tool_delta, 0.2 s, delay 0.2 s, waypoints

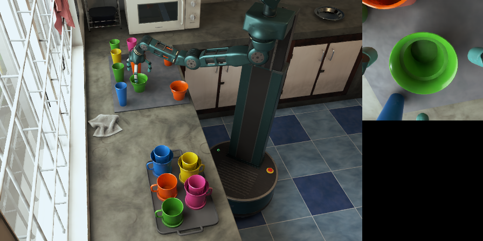R -232 1240 1688, -2 100 2, 83 3 -56, 119, tips 0 -68 153, 59 34 152, -59 34 152. Base. Camera 1375, 1 69 72, 100 -1 0

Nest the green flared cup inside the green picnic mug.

R501500527500500500501t500500500i500500500m499500500 B500500500
